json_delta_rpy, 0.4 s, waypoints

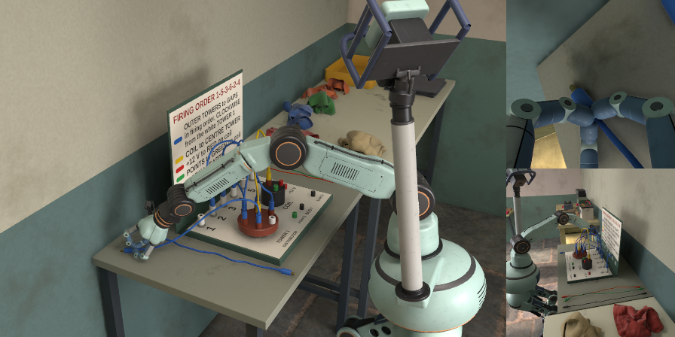R 701 343 13, 61 21 -77, -68 -36 -64, 2, tips 0 -5 127, 10 4 133, -11 4 132. Base. Camera -289 1432 1048, 41 -78 -47, -88 -47 0

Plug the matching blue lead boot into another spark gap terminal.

{"arm": {"position": {"x": 0.1, "y": 0.0, "z": 1.5}, "grip": 0.00, "thumb": {"thumb_x": 0.0, "thumb_y": -6.8, "thumb_z": 3.1}, "index": {"index_x": -3.0, "index_y": 0.1, "index_z": -3.9}, "middle": {"middle_x": 3.0, "middle_y": 0.1, "middle_z": -3.9}}}
